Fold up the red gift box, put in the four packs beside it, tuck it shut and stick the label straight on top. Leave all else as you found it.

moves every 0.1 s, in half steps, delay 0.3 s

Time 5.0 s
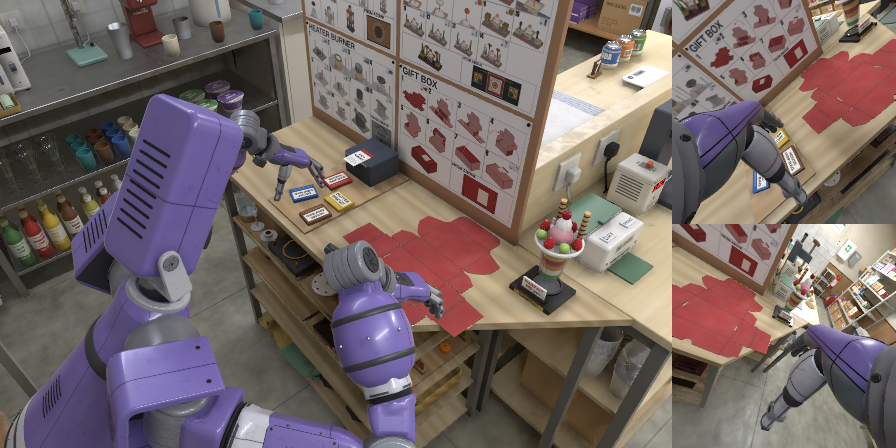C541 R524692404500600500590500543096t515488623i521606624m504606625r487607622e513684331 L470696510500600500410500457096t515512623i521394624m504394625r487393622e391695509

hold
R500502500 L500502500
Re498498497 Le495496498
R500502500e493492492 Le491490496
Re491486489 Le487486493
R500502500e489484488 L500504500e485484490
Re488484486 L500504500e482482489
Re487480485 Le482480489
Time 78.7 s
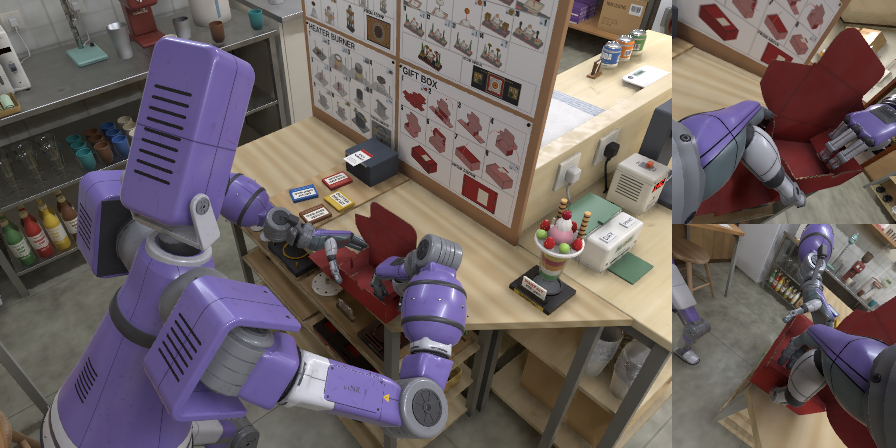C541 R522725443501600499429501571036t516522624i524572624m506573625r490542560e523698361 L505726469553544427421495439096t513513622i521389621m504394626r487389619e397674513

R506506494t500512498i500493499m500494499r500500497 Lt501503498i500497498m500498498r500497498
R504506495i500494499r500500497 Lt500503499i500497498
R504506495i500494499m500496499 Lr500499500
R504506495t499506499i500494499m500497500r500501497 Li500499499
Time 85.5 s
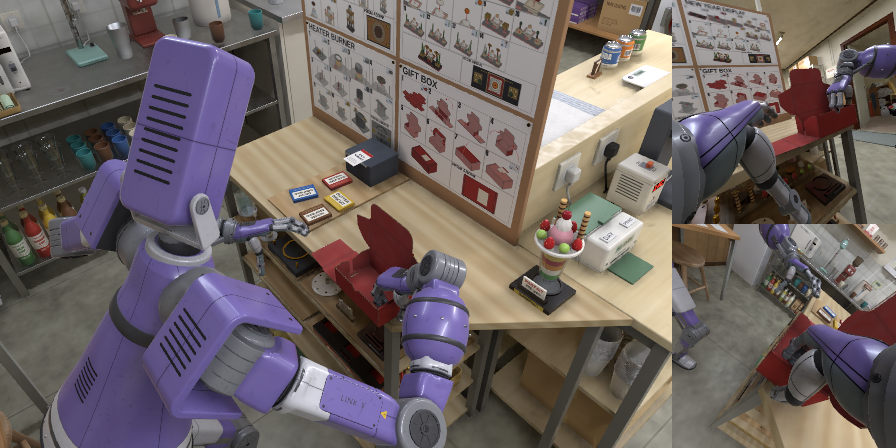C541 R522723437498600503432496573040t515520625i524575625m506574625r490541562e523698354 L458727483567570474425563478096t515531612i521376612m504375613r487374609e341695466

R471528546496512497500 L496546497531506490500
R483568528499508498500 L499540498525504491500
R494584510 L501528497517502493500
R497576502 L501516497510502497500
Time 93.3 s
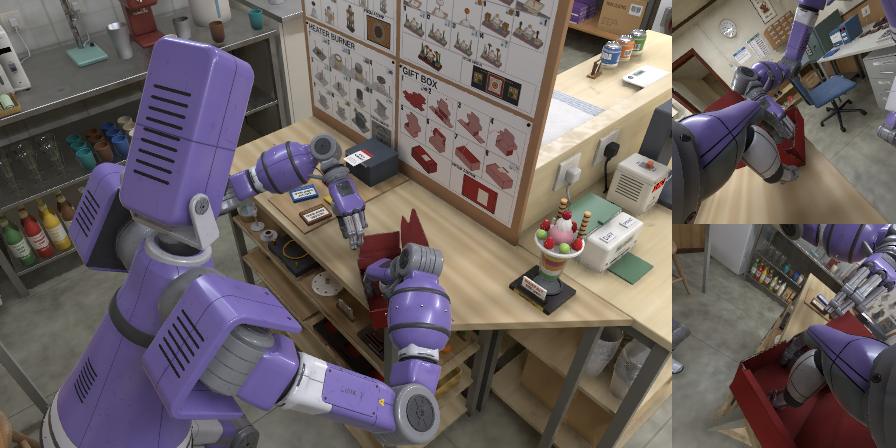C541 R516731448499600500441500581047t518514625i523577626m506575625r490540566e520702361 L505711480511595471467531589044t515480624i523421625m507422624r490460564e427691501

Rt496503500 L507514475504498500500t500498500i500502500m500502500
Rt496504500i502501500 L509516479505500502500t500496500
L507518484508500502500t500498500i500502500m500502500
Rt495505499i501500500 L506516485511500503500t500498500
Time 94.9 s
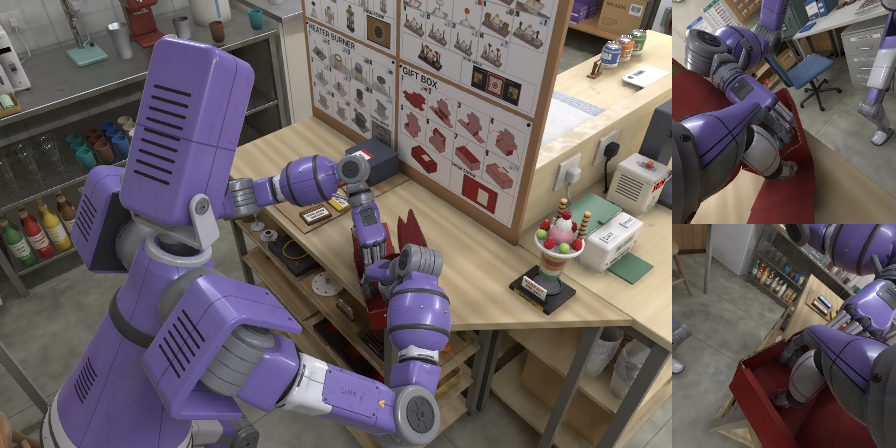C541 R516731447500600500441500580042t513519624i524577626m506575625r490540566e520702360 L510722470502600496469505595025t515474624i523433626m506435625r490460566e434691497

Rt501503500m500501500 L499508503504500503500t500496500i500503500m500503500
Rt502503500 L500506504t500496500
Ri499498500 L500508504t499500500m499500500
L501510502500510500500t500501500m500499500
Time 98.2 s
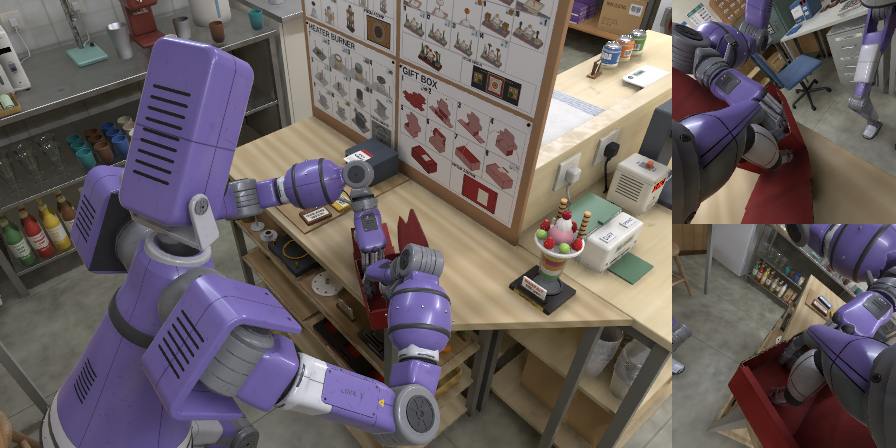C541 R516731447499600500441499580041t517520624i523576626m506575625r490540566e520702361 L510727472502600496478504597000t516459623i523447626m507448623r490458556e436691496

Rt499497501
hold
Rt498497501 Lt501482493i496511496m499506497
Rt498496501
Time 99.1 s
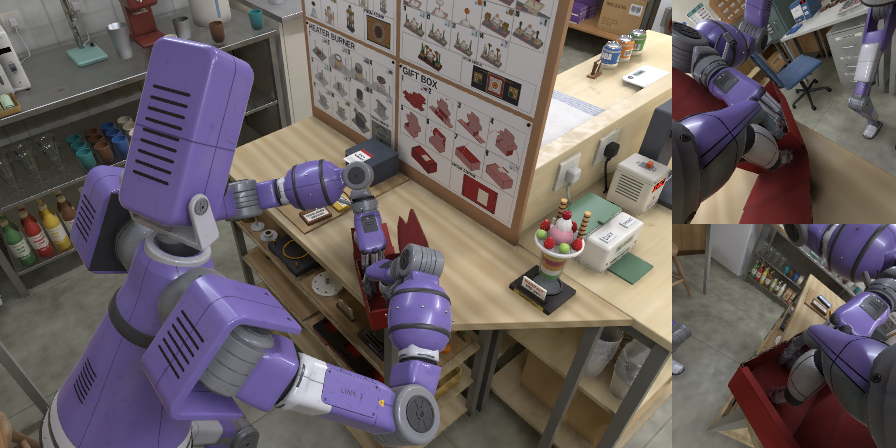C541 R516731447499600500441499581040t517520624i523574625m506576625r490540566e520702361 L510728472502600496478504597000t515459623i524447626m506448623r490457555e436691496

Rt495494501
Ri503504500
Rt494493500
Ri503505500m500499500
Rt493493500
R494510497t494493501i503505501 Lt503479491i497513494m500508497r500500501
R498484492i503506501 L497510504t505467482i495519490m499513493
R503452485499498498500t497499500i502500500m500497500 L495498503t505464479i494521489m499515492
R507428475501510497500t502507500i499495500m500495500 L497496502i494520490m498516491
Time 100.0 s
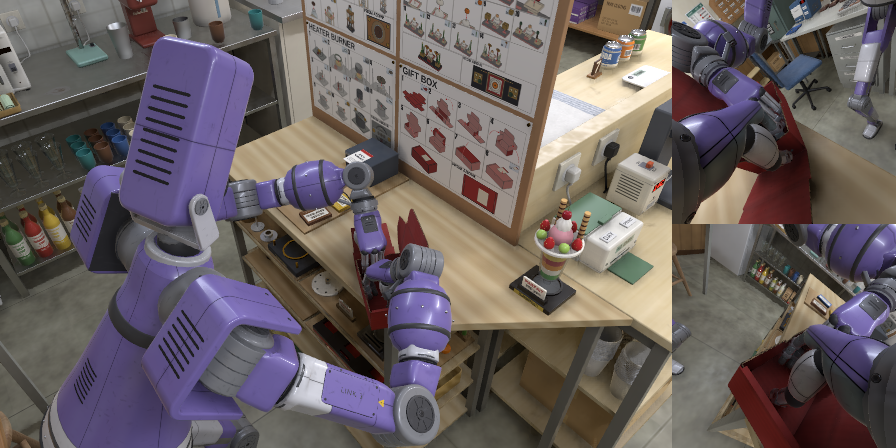C541 R516731447499600500441499581041t515518624i523574625m506576625r490540566e520702361 L510728472502600496478504597000t515459623i524447626m506448623r490457555e436691496

R507430468501524497500
R509440463500530500500t503507500i499495500m500495500 Lr500500499
R512450461500532500500t502506500i499494500
R516472454500532500500t502511498i499495499m500496499r500500499 L500500500
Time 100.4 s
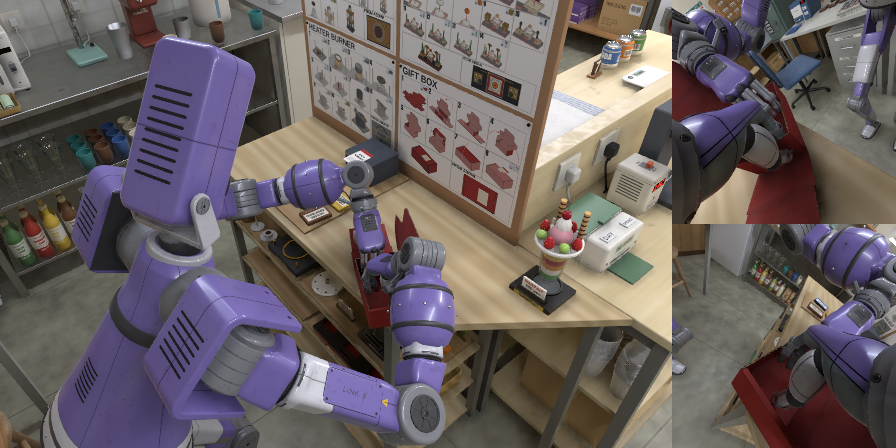C541 R517721444500600499445501584039t513519625i525574625m506572625r490540566e523698357 L509728473501600497478503597000t515459623i523448626m506448624r490457556e436691496

R516496452500530500500t500502500i500498500m500498500r500500501
R511530466500520500500t500504499i500497500m500498500r499500500
R504556486t501511497i500493499m500494499r500500498
R501564497t500499500i500499500m500500501r501500500
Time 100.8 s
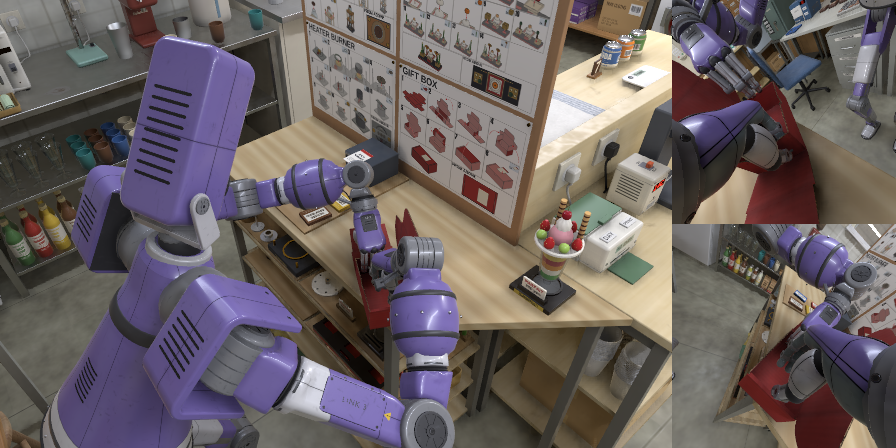C541 R520712435501600500467500594023t515529624i523567625m506567625r490540566e523695345 L510727473501600497478504597000t515458623i523448626m505448624r490457555e436691496

R500554500r500500501
R500532500m500503501
R500512500
hold
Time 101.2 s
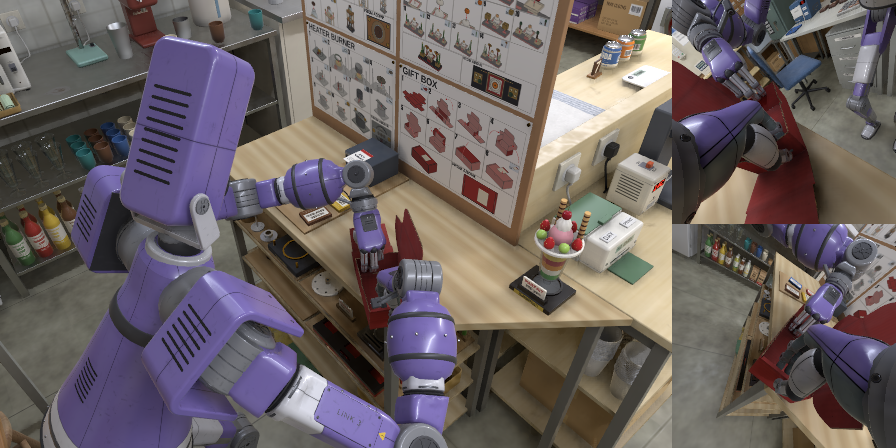C541 R521722432501600500472500596017t516532623i524564625m506564625r490540565e520699340 L510727473501600497478504597000t515458623i523448626m505448624r490457555e436691496

Rt500503500i500498500m500496500
R500502500t500505500i500495500m500494500
hold
Rt500504500i500495500m500494499
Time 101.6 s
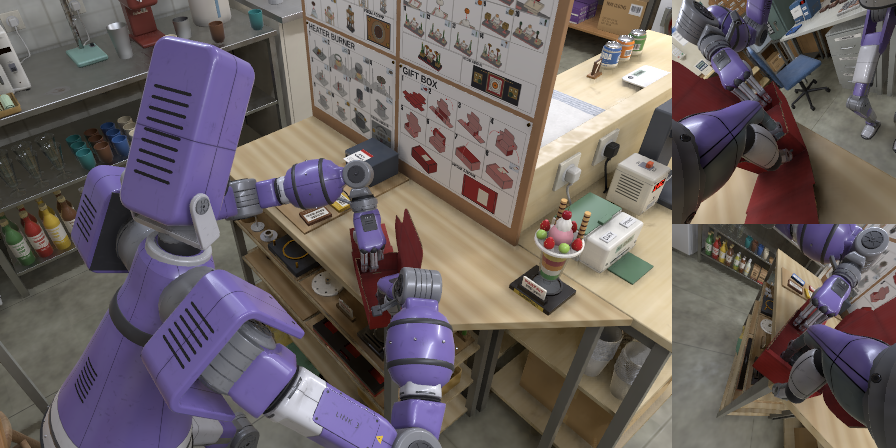C541 R521725432501600500472500596023t515528624i524566625m506565626r490540566e519699340 L510727473501600497478504597000t515458623i523448626m505448624r490457555e436691496

R500502500t500504500i500499500m500494500
Lm499517490
Rt500504500i500501500m500501500
Rt500504500
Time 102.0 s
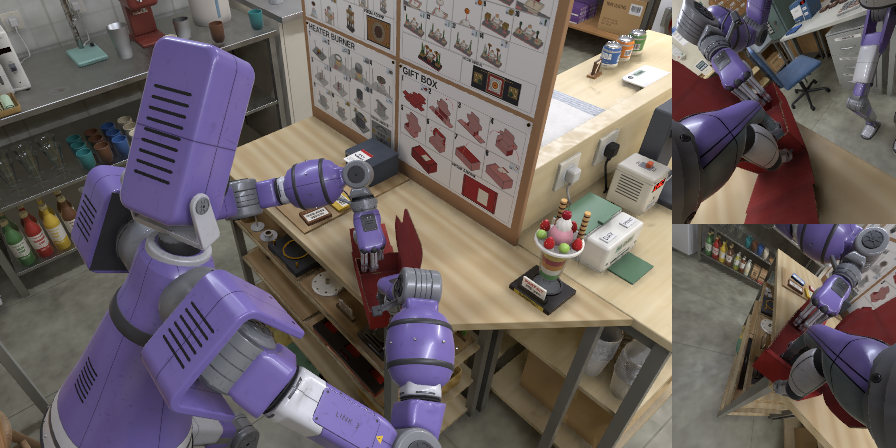C541 R521725432501600500472500596011t515533624i524561626m506558626r490540566e519699340 L510727473501600497478504597000t515458623i523447626m505448624r490457555e436691496

Rt500504500m500501499
Rt500504500
Rt500504500
Rt500504500
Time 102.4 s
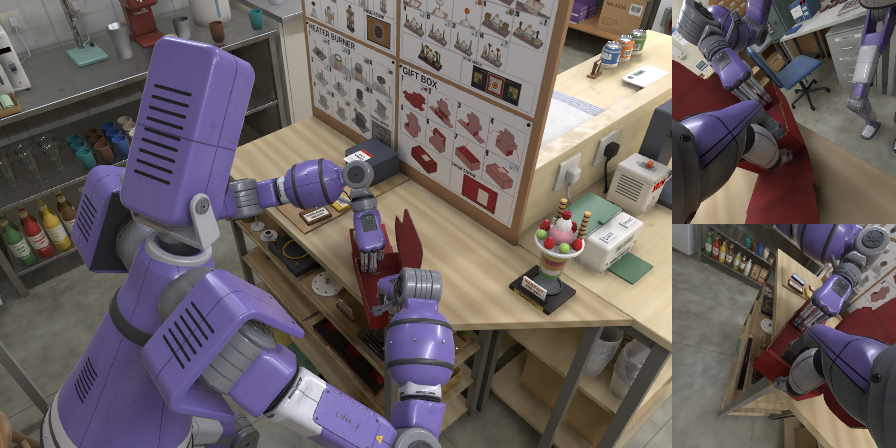C541 R521725432501600500472501596007t515538624i524562626m506559626r490540566e519699340 L510727472501600497478504597000t515458623i523448626m507448624r490457555e436691496

Rt500506497i499495498m500496498r500500499
Rt502521490i498488496m499488495r500500497
Rt505533480i497481492m499482490
Rt505535479i497481492m499481490r500500497
Ri497481492r500500497 Lt503472486i496515493m498513492
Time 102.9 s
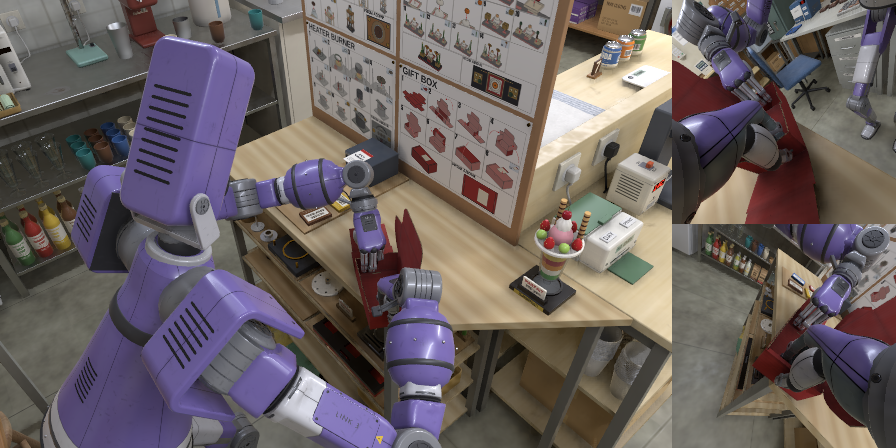C541 R521725432501600500472501596003t515542624i524561625m506559625r490540566e519699340 L510727473501600497478504597000t515458623i523448626m507448624r490457555e436691496

Lt501490496i499505498m499505497
R500502500r500500497 L500498500t500501500i501500500m500499500
Rr500501497 L500496500t500501500i503499500
L500494500t500501500i501498500m501498500
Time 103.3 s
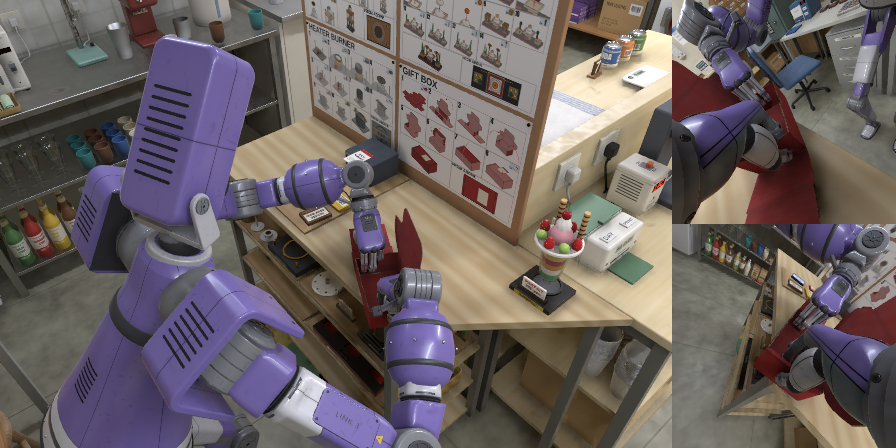C541 R521725432501600500472500596000t515543623i524559625m502557624r490540562e519699340 L510727473501600497478504597000t515459623i520447626m506448624r490457555e436691496

Rt505535479r500501497 Lt500502500i500498500m500498500
L500496500t500505500i500493500m500494500r500501502
L500494500t500509500i500491499m500491500r500501505
Rm504482490r500501499 L500488500m500492501r500501506
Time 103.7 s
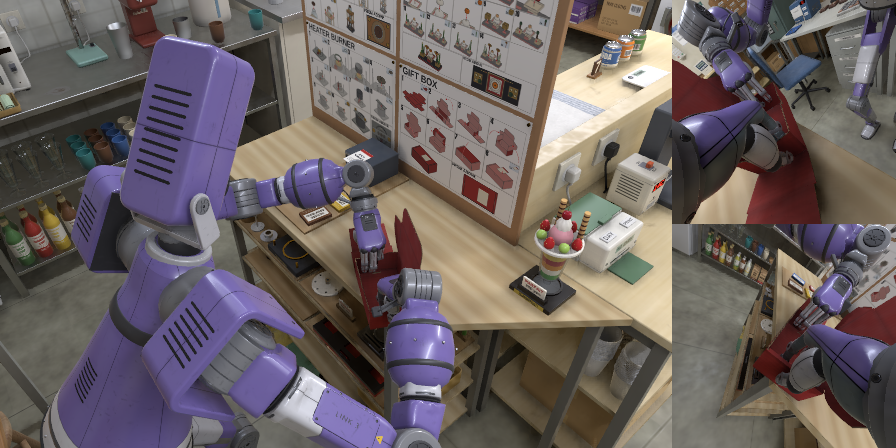C541 R521725432501600500472500596000t515543623i524559625m501556624r490541558e519699340 L510727473501600497478503597001t515461624i523445626m507446624r490457555e436691496

L498458501t500505501r500501506
L497428502t500503501i501497500m499497501r500501505
L487418510494494497500t500508501i501493501m499492501r500501504
Rt503535479i496481492m501482490 L478430517488488495500t500512500i500488500m500487500
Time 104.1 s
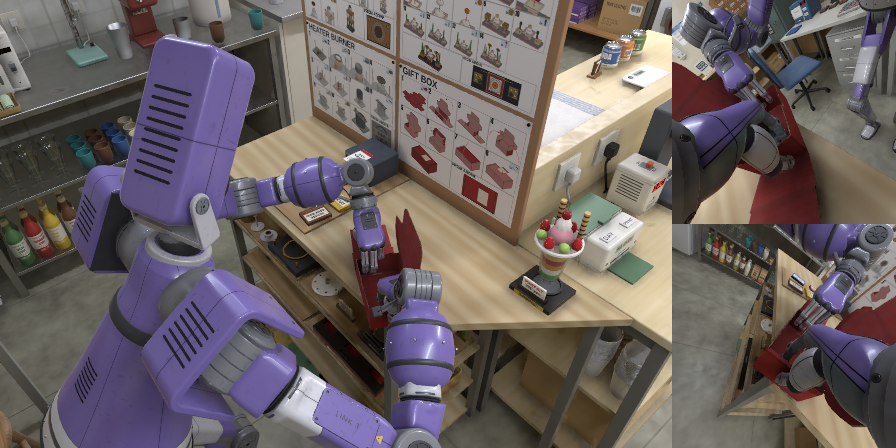C541 R521725432501600500472500596000t516543623i524559625m503557624r490542556e519699340 L509725473501600497478503597018t515469624i523436625m507437624r490459561e436689497

L468450525483482494500t500513500i500487500m500487500e449496528
L466466529479480491500
L467476528481480490500i500496500
L472480523484482493500
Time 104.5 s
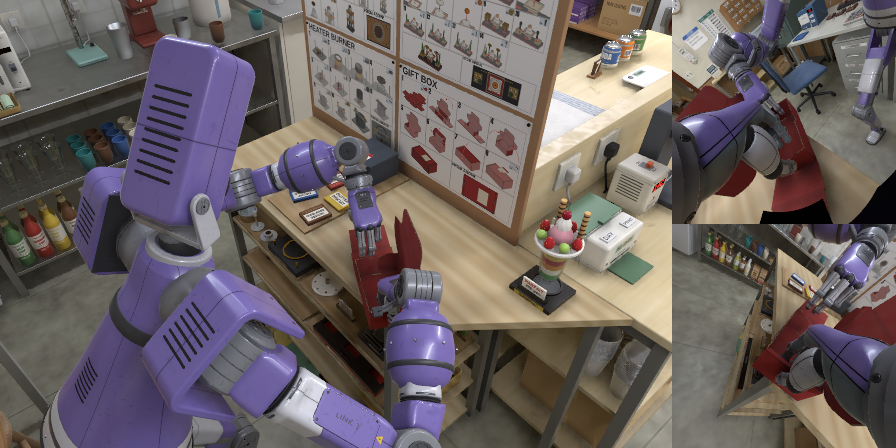C541 R521725432501600500472500596000t516543623i524559625m505557625r490543556e519699340 L506709475504600492472509596038t515479625i524427625m506426625r490460565e431686502

L479486516488488495500
L489494509492494498500
L495498503
L498498501497498499500
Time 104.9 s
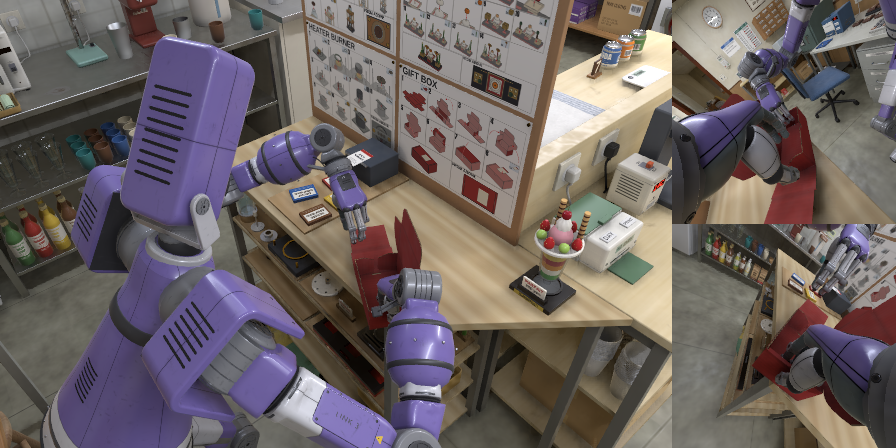C541 R521725432501600500472500596000t516543623i524559625m505557625r490543556e519700340 L500704480512597480460523589050t515485625i524421625m506421625r490460566e420688505

hold
hold
R500500504498490501500t502534479 L476508498496486497500t500502500i500498500m500498500
R500500509498480501500 L450514493494472494500t500508500i500493500m500492500
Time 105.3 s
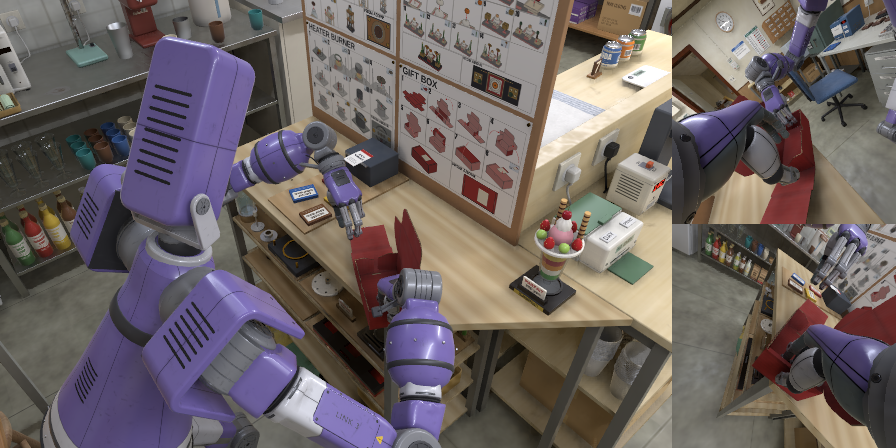C541 R521725432501600500472500596000t516543623i524559625m505557625r490543556e519700340 L499703480514596477459526587050t515485625i524421625m506421625r490460566e418688505

R501500513500474500500 L436518492492466493500t500513500i500487500m500487500
R502500512500474500500 L438516491489466492500t500517500i500484500m500484500
R502500512500474500500 L440516490489464492500t500513500i500487500m500487500
R501500513500474500500 L441516489489466492500m500493500
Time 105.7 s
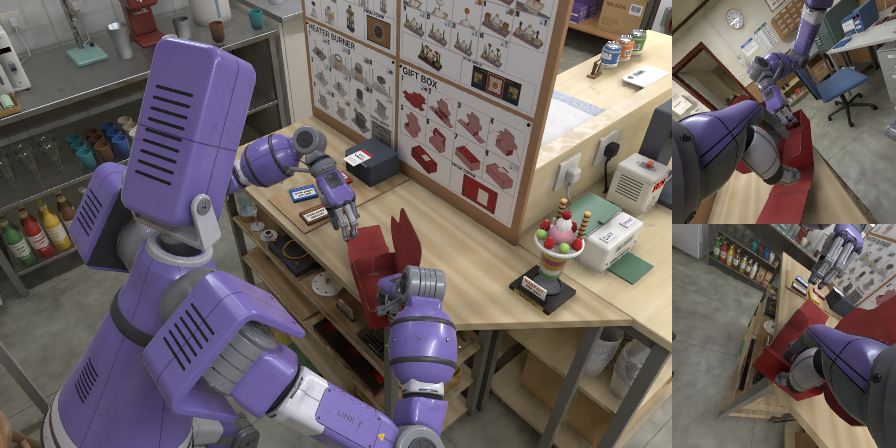C541 R521725433500600499463501593000t516543623i523559625m505557625r490543556e520699344 L493705479519595477449529581059t515490625i524416625m506416625r490460566e403692505

R502500515500474500500 L439516489489466492500i500498500
R502500515500474500500 L440518490491466492500
R501500513500478500500 L447516491492470493500e396440483
R501500513500482500500 L455516493493476495500e418424489
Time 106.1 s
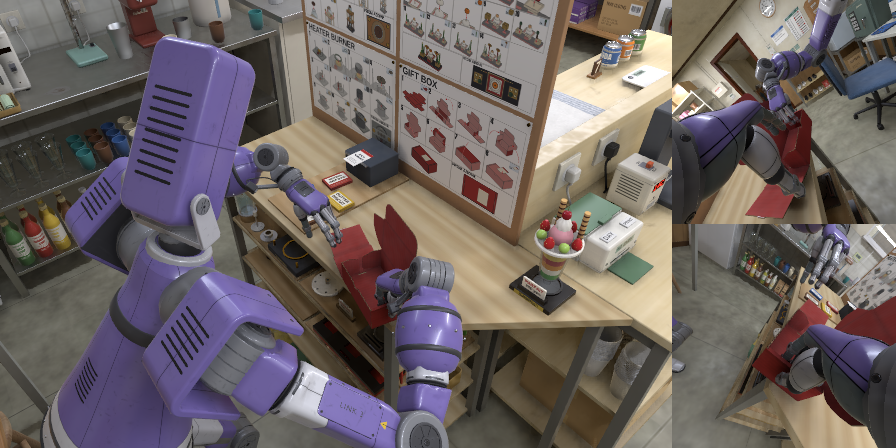C541 R521725436500600500446500584000t516543623i523559625m505557625r490543556e522699350 L481708477531592477432538562090t515505625i524401625m506401625r490460566e377690502

R500500512500484500500 L459518496492478493500
R499502507t501534480 L463526500492480491500e445470471
L467536503493482488500e446528448
R500504500 L465542508493482488500e446572420
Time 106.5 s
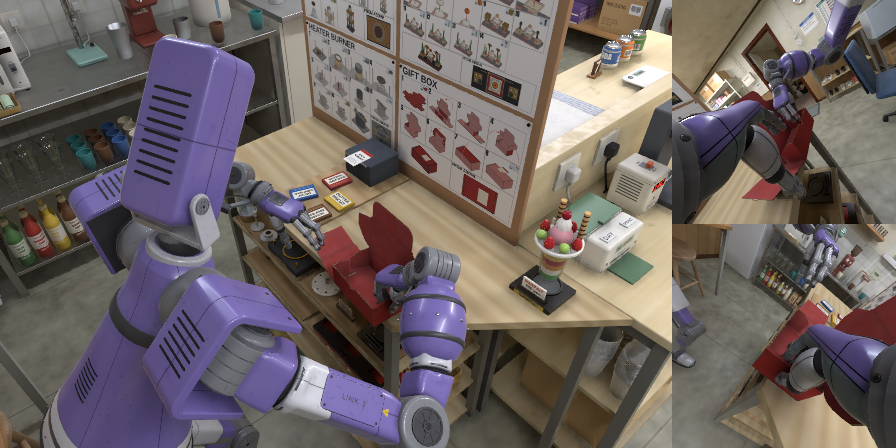C541 R522725439500600500434500575000t516543623i523559625m505557625r490543556e523698355 L470711476540589479423545545090t515505625i524401625m506401625r490460566e358676499

L461558517493482483500e451600388
R500508500 L458578524492480477500e461614361
L460582523491482475500e481602364
R502508499 L467570519493484479500e500576390
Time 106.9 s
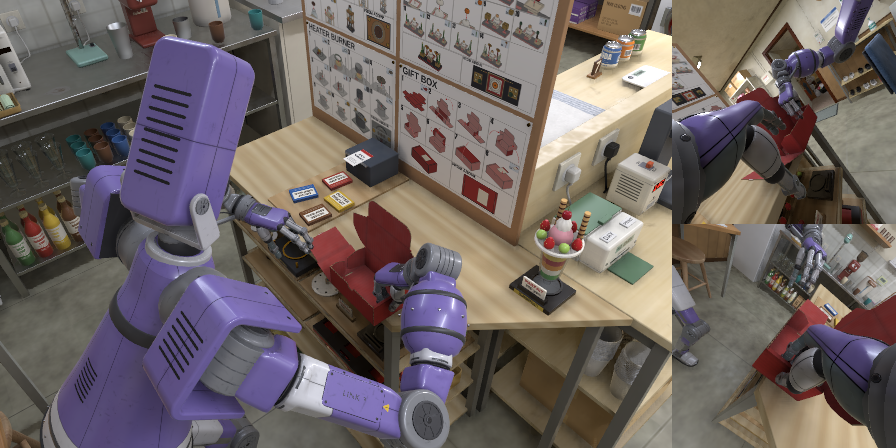C541 R521726439500600500432500573000t515543623i523559625m505557625r490543556e523698356 L463718477551584480422554532090t515505625i524401625m506401625r490460566e347688483

R502510499498498501500 L478550514494488485500
L488530507497492490500
R500508500 L494516506
hold
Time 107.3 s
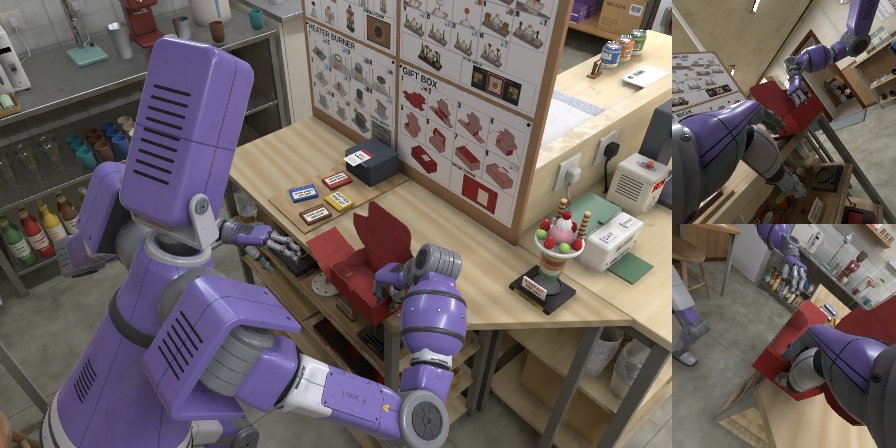C541 R521726439500600500432500573000t515543623i523559625m505557624r490543556e523698356 L456733481566573483429568518090t515505625i524401625m506401625r490460566e346705459

hold
hold
L518526511497498490500
L535548522495496482500
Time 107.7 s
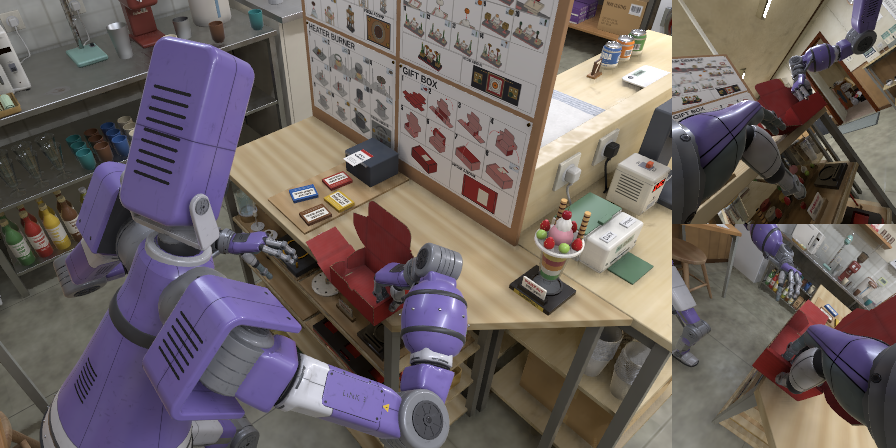C541 R521726439500600500431500573000t515543623i523559625m505557624r490543556e523698356 L455736482569571484431571516090t515505625i524401625m506401625r490460566e346707456

L551538529497496486500
Rt500533480i497480491 L555508529
L544468512e517500534
L529436495500502500500t500499500i500503500m500503500e492482534
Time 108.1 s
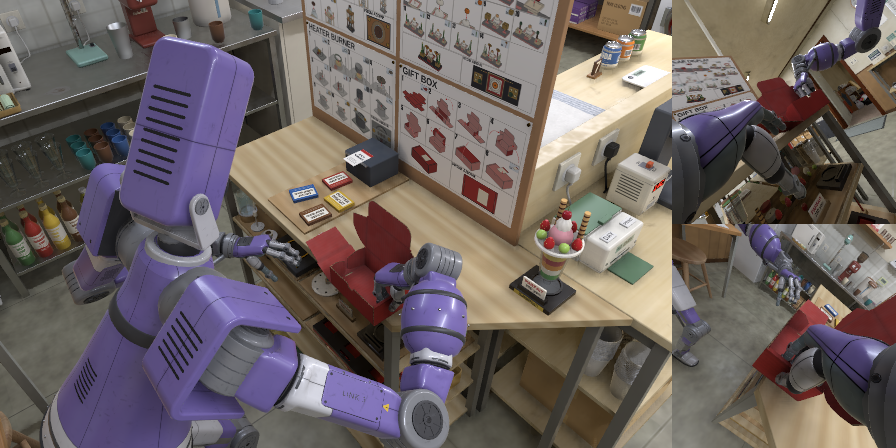C541 R521726439500600500431500573000t515543623i523559625m505557624r490543556e523698356 L459741485575565484437576513090t515505625i524401625m506401625r490460566e356715455

L519432489503512505500t500496500i500505500m500505500e488468557
L519448494505524513500e500458585
L521456500506530519500t500497500i500503500m500503500
Rt501536479i492484492m500483490 L520460503507532521500t500497500i500504500m500504500
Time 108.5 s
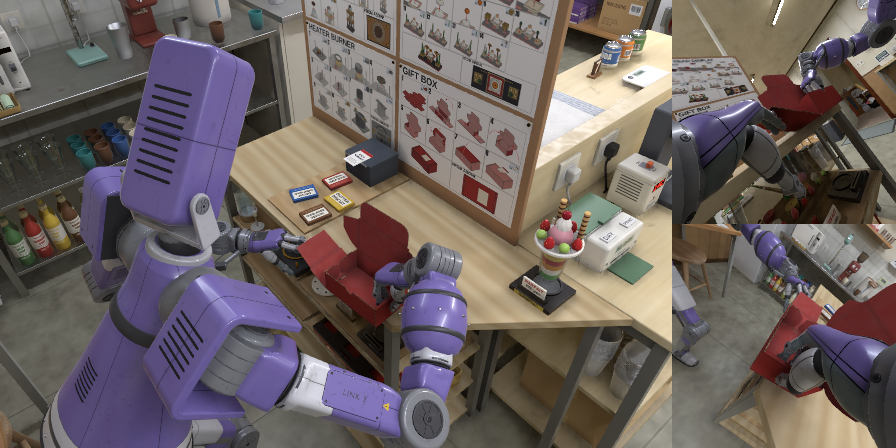C541 R521726439500600500431500573000t515541623i528556624m505557624r490543556e523698356 L468734487575564483437577514087t515505625i524403626m506403625r490460566e357713463

L521462500510532522500t500497500i500504500m500505500
Rt502536479m500481489 L525464500513530523500i500504500m500505500
Rt505535480i499484493m503479488 L528466500515530523500t500497500i500503500
L530466499515530523500t500495500i500504500m500504500
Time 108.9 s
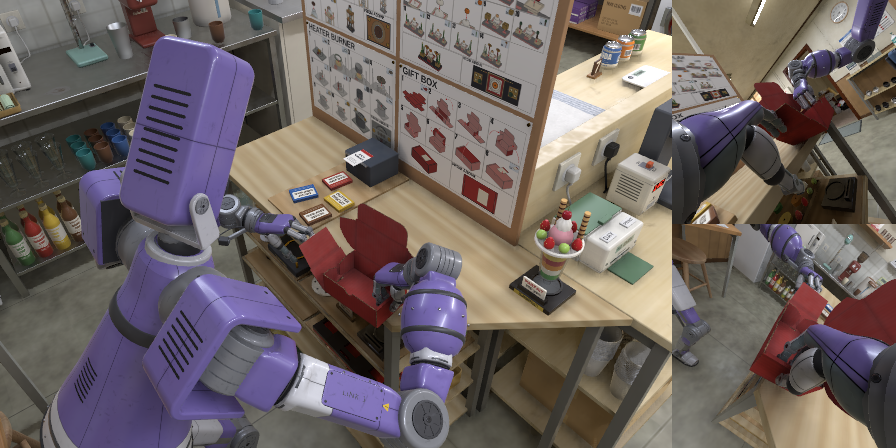C541 R521726439500600500431500573000t513542623i523557624m503557624r490543556e523698356 L471725486560575472432567532077t515500625i524408626m506408625r490460566e361703484

Rm499483491 L531468498514528522500t500497500i500504500m500504500
L532468496516528521500t500498500i500504500
Rm500481489 L536470494518530520500t500497500
R503508501m503479487 L540474489517530518500
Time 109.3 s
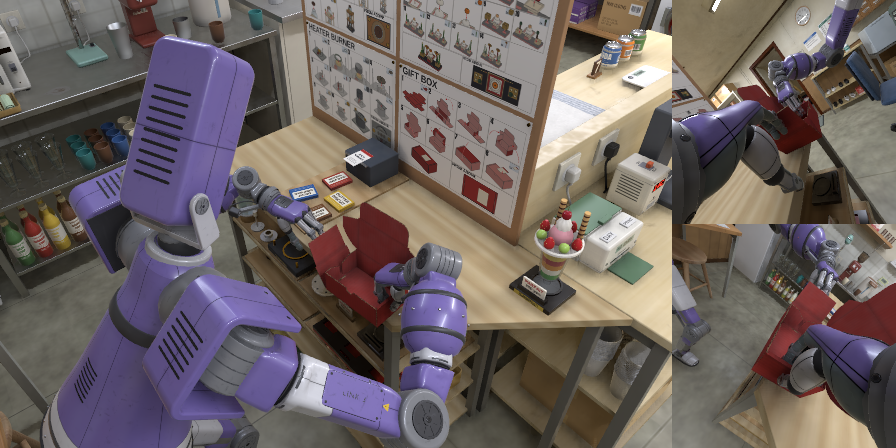C541 R521726439500600500431500573000t512542623i521557624m505557624r490543556e523698356 L476718486540586470432551553068t515495625i524413625m506413625r490460566e374695498

Rm502480488 L543480483514524513500
Rm498483491 L540484477511518508500i500502500m500502500
L530490481506510503500t500489499i500507500m500506499r500500499
L519494489503506501500t501478498i499511499m500511498r500500497
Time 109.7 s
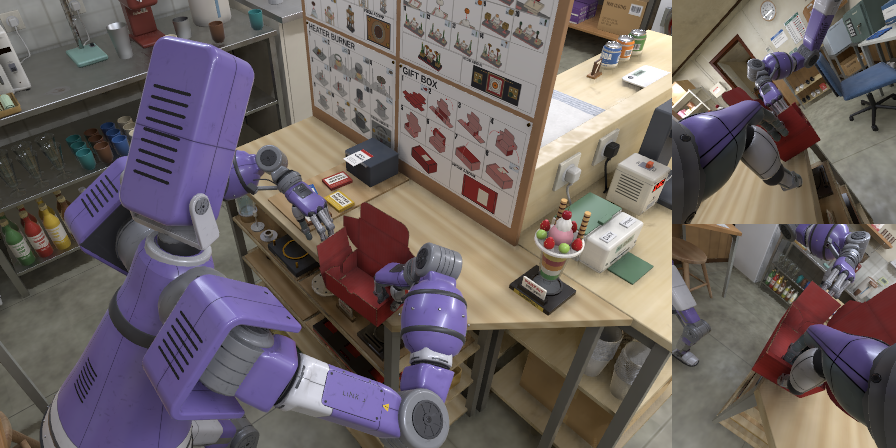C541 R522726439500600500431500573000t513542623i522557624m507557624r490543556e523698356 L483713484522594474439534572062t515493625i524416625m506416625r490460566e393694504

L510498494501502502500t500501500i500498500m500497500r500500501
hold
R499508498 L502500499500500500500m500491501r500500502
Li500497500m500495501
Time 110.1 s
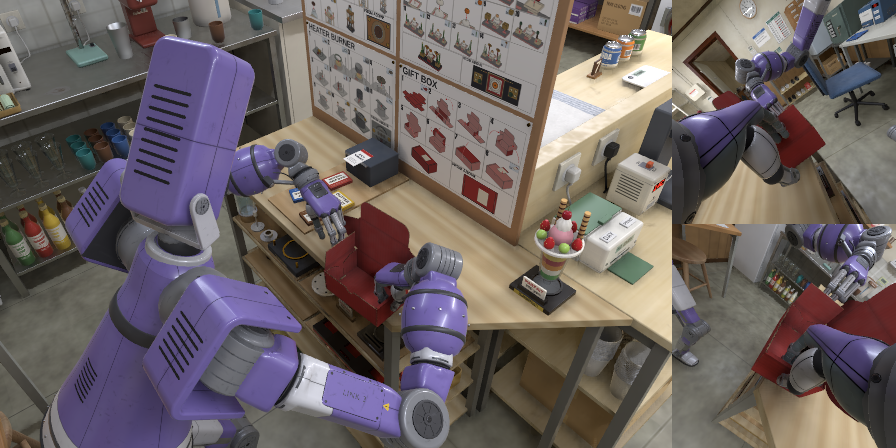C541 R522726439500600500431500573000t513542623i522557624m508557624r490543556e523698356 L488711481518596477444529577040t516478624i523424625m506424624r490460564e400694504

hold
Rt505535480m497484491 Lm500497500
L502500499500498500500t500499500i500501500m500501500
L506502485499486498500t500496500i500502500m500503500
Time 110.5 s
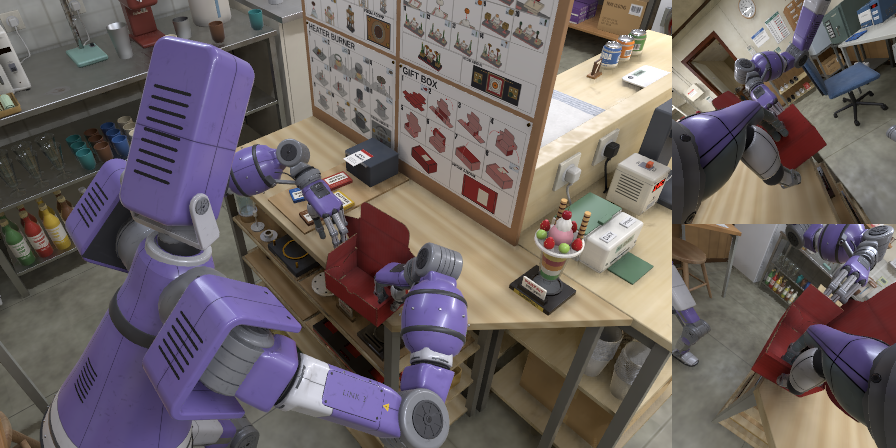C541 R522726439500600500432500573000t513542623i522557624m508557624r490543556e523698356 L489711481517596477444529577060t515491625i524416626m506415626r490460566e400694504

L507502471496476497500t500491499i500504500m500505499r500500497
L509504463496480497500t500488499i500506500m500506499
L511508466t500492499m500505499r500500497
L513512470501498502500t500503501i500501500m500500501r500500502
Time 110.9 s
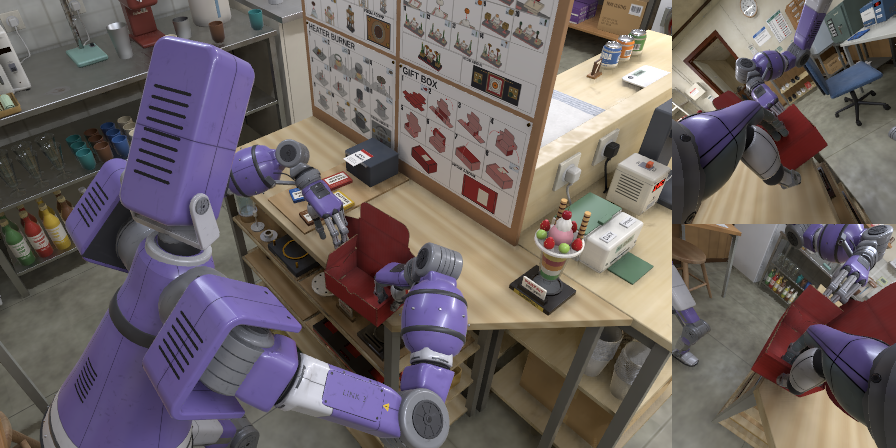C541 R522726439500600500432500573000t513542623i522557624m509557624r490543556e523698356 L489711479519595477439530573057t515489625i523417626m506417626r490460566e397695503

Rt506535480m496483491 L511514475504500503500t500505501i500499500m500500501r500500503
L511516478505500504500
L509516483506500506500t500499500i501501500m500502500
L511516487509500508500t500495499i500502500
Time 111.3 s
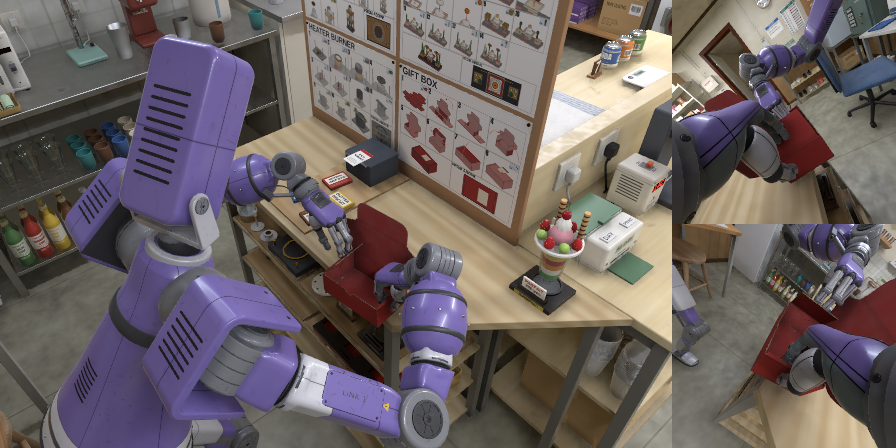C541 R522726439500600500431500573000t513542623i522557624m509558624r490543556e523698356 L491713472521595478434530569045t515482624i523423625m506422625r490460564e398697502

Rt507535480m496482490 L510516490510500510500t500490498i500505499m500503499r500500497
L508514491510500510500t501487498i499507499m500505499
L508514493510500510500t500493499i500504500m500503500r500500497
Rm500480489 L509514492510500510500t500493499i500505500m500504500r500500497
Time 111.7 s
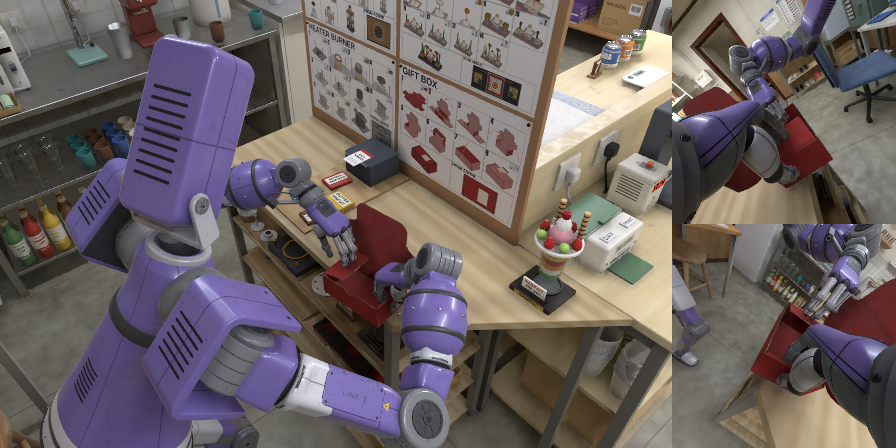C541 R522726439500600500431500573000t513542623i522557624m509558624r490543556e523698356 L493716469516597484433523570042t515481624i524424625m506425625r490460566e403697502

L509516492510500510500t500497500r500500497
L506514494509500508500t500493499i500505499m500505499r500500497
L503516498508500507500r500499497
L500516500507502505500t501491498i500504499m500504499
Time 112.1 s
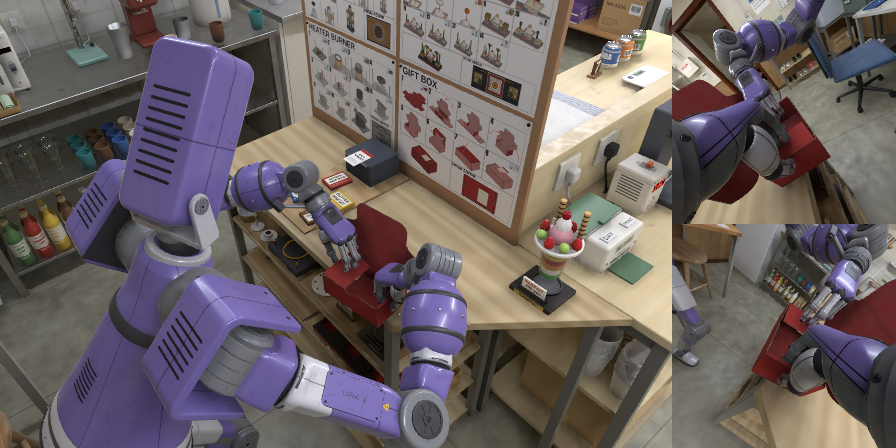C541 R521726439500600500431500573000t512542623i521557624m504558625r490543556e523698356 L495719468509599491431513572027t516472623i523430625m506429624r490460562e408697502

L500516500506502506500t501491498r500499498
L500514500506500506500i500503500m500503500r500499498
L501512502i499503500
L500512500502500503500t500492498r500499499
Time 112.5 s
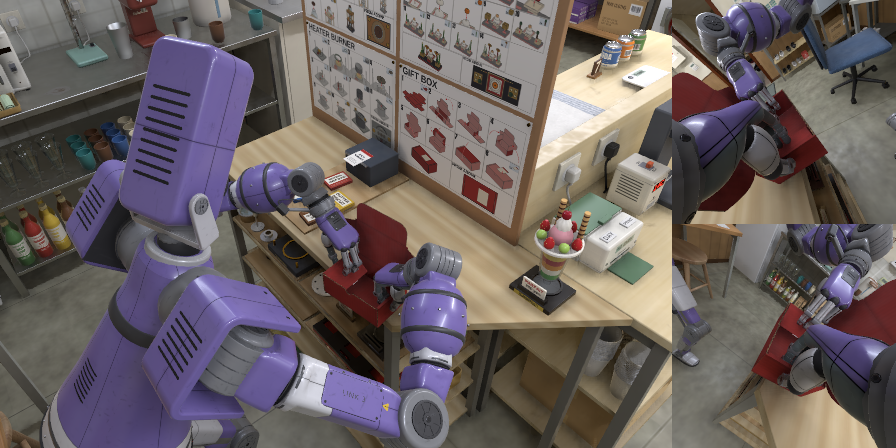C541 R521726439500600500431500572000t512542623i521557624m504558625r490543556e523698356 L494722468504600497431505573022t516470623i523434624m506433624r490459558e410696502

L498512501502500503500i500503500m500502500
L499510503t500493499
L501510502501502502500m500502500
L503514501500512500500t500494499i500503500m500502500
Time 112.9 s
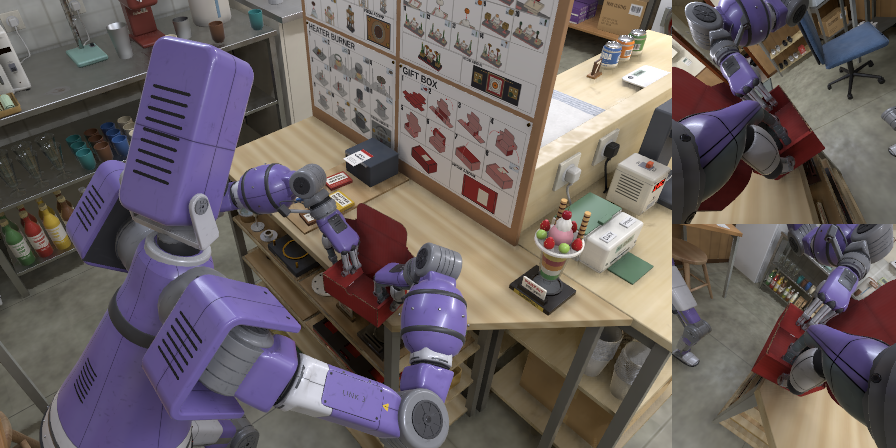C541 R521726439500600500431500572000t512542623i521557624m504558625r490543556e523698356 L494724468501600499431501572017t515467622i523436624m506436624r490458556e410696502

L503516498500520500500t500494499m500502500
L503514498t500493498i499504499m500502499
L502510499500506500500t500492498
Lt500492498i500503499m500501500
